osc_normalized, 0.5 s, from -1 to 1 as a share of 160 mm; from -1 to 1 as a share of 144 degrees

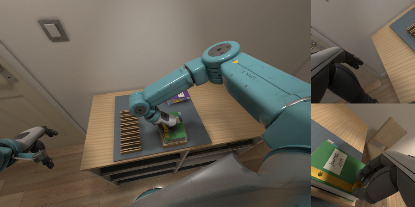R 355 -185 140, 0 0 -100, -46 -89 0, 13, tips 16 32 124, 23 61 125, 6 60 125. L 400 237 235, 0 0 -100, -100 0 0, 96, tips 15 12 123, 21 -106 124, 4 -106 125. Base. Head -23 50. Camera 117 -30 664, 59 -25 -77, -39 -92 0

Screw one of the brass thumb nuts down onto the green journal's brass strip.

[-0.007, -0.017, -0.072, 0.000, 0.000, 0.000, 1.00, 0.000, 0.000, 0.000, 0.000, 0.000, 0.000, 0.000, 0.000, 0.000, 0.000, 0.000, 0.000, 0.000, 0.000, 0.000, -1.00, 0.000, 0.000, 0.000, 0.000, 0.000, 0.000, 0.000, 0.000, 0.000, 0.000, 0.000, 0.000, 0.000, 0.000]
